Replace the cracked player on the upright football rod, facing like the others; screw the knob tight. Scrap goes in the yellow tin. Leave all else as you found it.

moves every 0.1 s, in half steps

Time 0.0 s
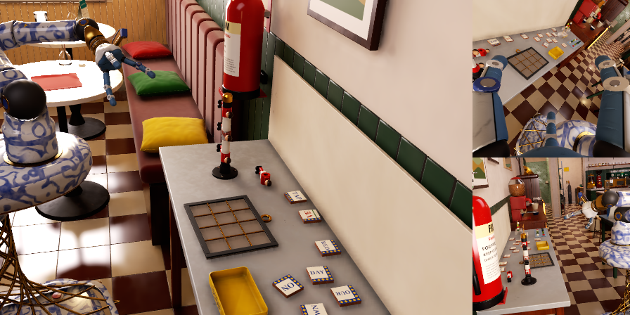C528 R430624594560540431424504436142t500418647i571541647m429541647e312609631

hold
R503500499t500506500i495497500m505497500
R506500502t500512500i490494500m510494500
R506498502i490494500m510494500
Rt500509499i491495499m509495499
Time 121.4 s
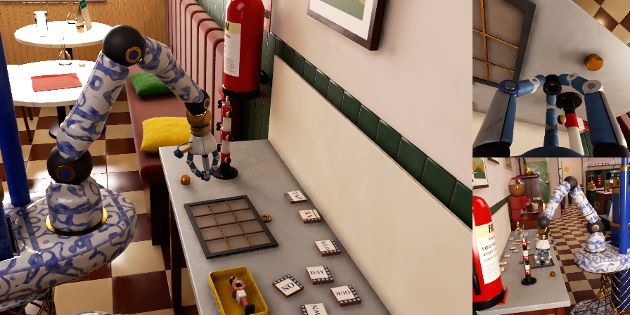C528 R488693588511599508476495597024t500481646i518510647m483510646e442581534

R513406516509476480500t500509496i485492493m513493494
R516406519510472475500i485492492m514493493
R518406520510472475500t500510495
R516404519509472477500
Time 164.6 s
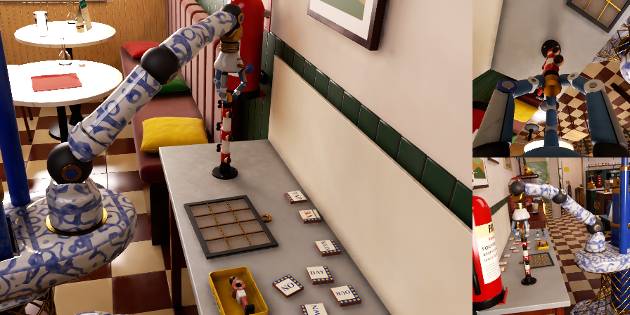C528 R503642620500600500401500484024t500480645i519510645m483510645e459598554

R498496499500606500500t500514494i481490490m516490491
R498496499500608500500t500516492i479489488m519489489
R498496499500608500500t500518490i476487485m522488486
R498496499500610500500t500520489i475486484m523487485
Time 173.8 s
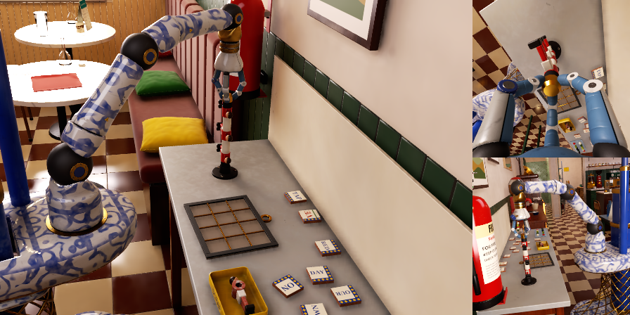C528 R503642619500600500577500436024t500481645i518509645m485512645e446592563

R500498500500532500500m529479478
R500498500500534500500i467484477m527478478
R501498503500534500500
R501498503500534500500i465487477m524476479
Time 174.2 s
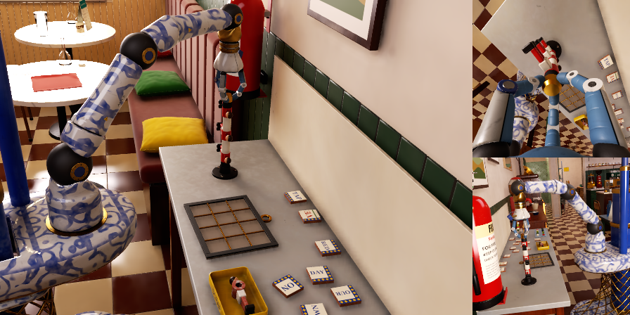C528 R503642619499600500560500420024t500481645i520507645m487514644e445592564

R502498501500534500500
R502498501500534500500i464488477m523474479
R502496501500534500500
R502496501498536499500
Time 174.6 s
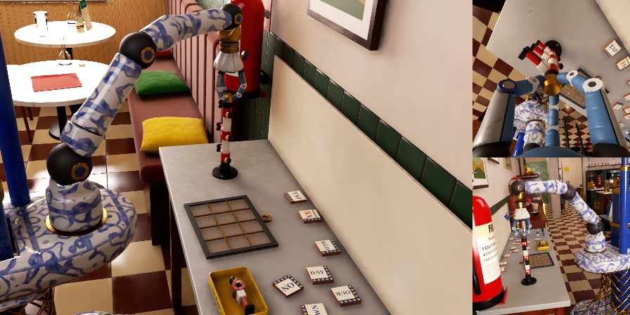C528 R503642619499600500540500408024t500481645i520507645m487514645e445592564

R502498501498534499500i463489476m522473478
R502498501500522500500
Rt501525485i462490476m522472478
hold
Rt501525485i462490476m521471478
Rt501520490i471489483m520478484
R502498501500504500500t500507497i489497496m507492496
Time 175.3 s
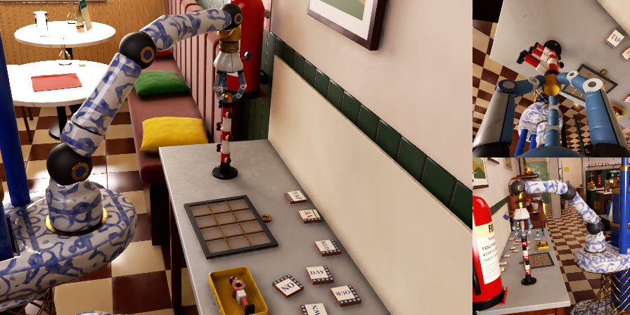C528 R503642619500600500529500404024t500481645i520507645m487514645e444592565

Rt500499500i500500501m499500500
Rt500499500i500501500m499500500
Rt500498500i501501500m498500500
R500498500500500500500t500498499i501502499m499500499
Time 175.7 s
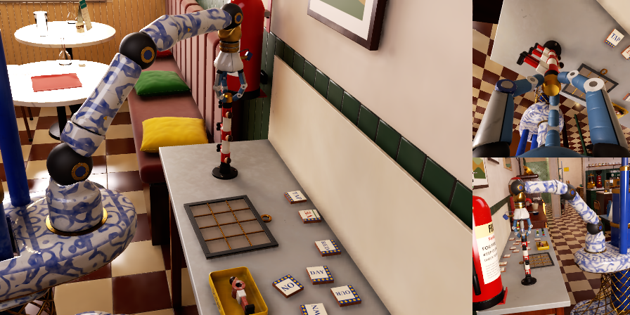C528 R503642619500600500528500404030t500478646i522508646m484516646e444592565

R500496500t500494500i505504500m494501500
R500480500t500487500i509508500m486504500
R498460499t500483501i513511501m480506501
R496442495502498497500t500481501i515512501m480507501
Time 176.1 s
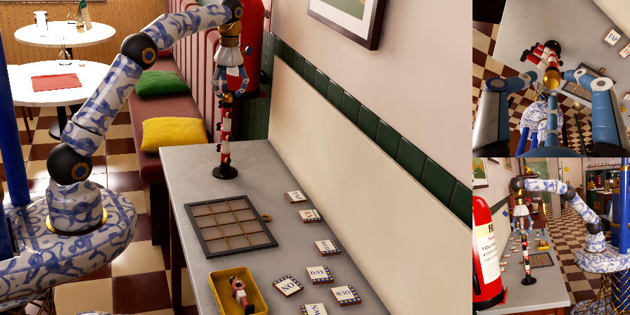C528 R503636619500600500528500404056t500463646i531516646m470520646e445593565

R490434490503494495500t500486501i512509501m485506501
R478442480506486487500m492503500
R467460470510478482500
R459468462513476477500
